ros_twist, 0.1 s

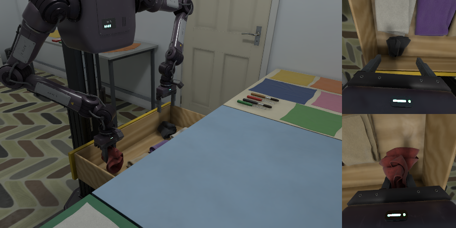R 183 -125 717, 0 0 -100, -4 -100 0, 31. L 153 307 792, 0 0 -100, -6 -100 0, 100. Base. Camera 984 -766 1425, -53 72 -45, 80 60 2

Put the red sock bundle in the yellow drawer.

right_twist: {linear: {x: 0.000, y: 0.000, z: 0.000}, angular: {x: 0.00, y: 0.00, z: 0.00}}
right_gripper: {position: 0.031}
left_twist: {linear: {x: 0.000, y: 0.000, z: 0.000}, angular: {x: 0.00, y: 0.00, z: 0.00}}
left_gripper: {position: 0.100}
cmd_vel: {linear: {x: 0.000, y: 0.000}, angular: {z: 0.00}}
